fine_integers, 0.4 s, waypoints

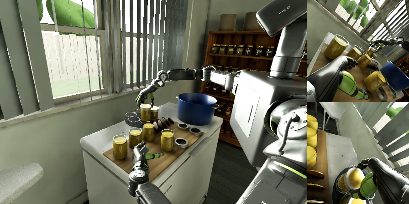R 546 -404 142, 0 0 -100, 95 32 0, 64, tips 15 6 124, 23 87 125, 6 85 125, -10 43 56, -22 42 51. L 427 -55 70, -45 -87 -20, -89 46 0, 90, tips 15 6 124, 21 -99 126, 4 -100 125, -12 -100 122, -28 -100 105. Base. Camera 309 562 527, 18 -92 -34, -98 -20 4
54611,-40368,14166,-18329,-25503,28,6443,1482,634,12450,2322,8657,12547,602,8499,12538,-1003,4339,5581,-2183,4158,5100,42664,-5500,6950,9597,-15768,7790,9013,1511,582,12438,2114,-9898,12551,442,-9963,12491,-1243,-9958,12184,-2806,-9992,10460,0,0,0

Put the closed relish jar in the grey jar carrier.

54584,-40377,10779,-18342,-25520,14,5017,1506,1876,12397,2249,8007,12547,600,7909,12480,-1015,4366,5559,-2144,4157,5102,42643,-5385,6965,9716,-15811,7884,9072,1479,663,12442,2113,-9892,12554,356,-9918,12504,-1238,-10033,12130,-2809,-10016,10439,-45,-5,-2
